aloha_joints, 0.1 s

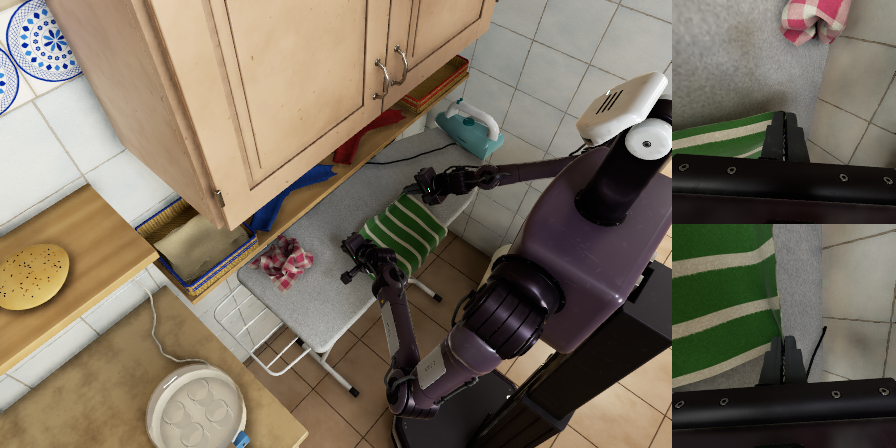R joints 7 49 -43 97 -2 -32 -27, 548 -245 964, 73 10 -67, 68 -1 74, 2. L joints 9 22 -47 92 11 -42 -50, 551 56 965, 72 -17 -67, 68 -1 74, 2. Torso joints 945. Base. Camera 51 623 2140, 40 -42 -81, -74 -67 -2
[0.162, 0.387, -0.825, 1.599, 0.189, -0.736, -0.869, 0.02, 0.126, 0.861, -0.746, 1.691, -0.037, -0.550, -0.468, 0.02, 0.945, 0.000, 0.000, 0.000]

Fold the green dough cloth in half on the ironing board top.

[0.202, 0.343, -0.775, 1.516, 0.079, -0.743, -0.832, 0.00, 0.189, 0.810, -0.735, 1.610, -0.145, -0.557, -0.442, 0.00, 0.945, 0.000, 0.000, 0.000]
